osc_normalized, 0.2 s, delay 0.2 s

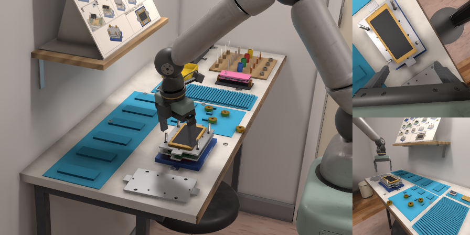R 499 18 103, -10 -18 -98, -88 48 0, 107. Camera 67 1387 839, 28 -86 -43, -94 -33 5

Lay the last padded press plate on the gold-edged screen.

[0.001, 0.187, -0.113, 0.064, -0.054, -0.212, -0.94]
